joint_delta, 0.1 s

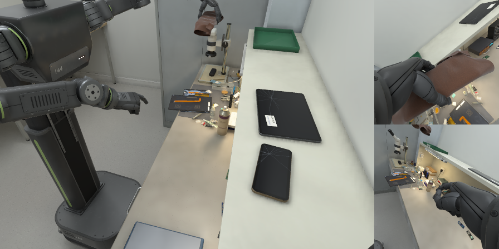R joints 99 61 -115 132 -113 25 -134, 400 -70 1083, -13 38 -92, 74 66 17, 0, tips 28 65 79, 24 92 102, 5 34 53, -8 32 49, -18 31 46. L joints 115 80 -95 86 98 -73 8, 516 463 1254, -1 -17 -99, -100 3 1, 65, tips 15 2 104, 17 -79 105, 3 -72 105, -11 -72 102, -23 -85 88. Torso joints 831. Base. Camera 774 -614 1525, -25 75 -62, 95 32 1

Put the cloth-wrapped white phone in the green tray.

R500500500500501500499500t500500500i500500500m500500501r500500500l500500500 L500499500499500499500485t499481501i500513501m500502500r500503500l500500500 B502503500
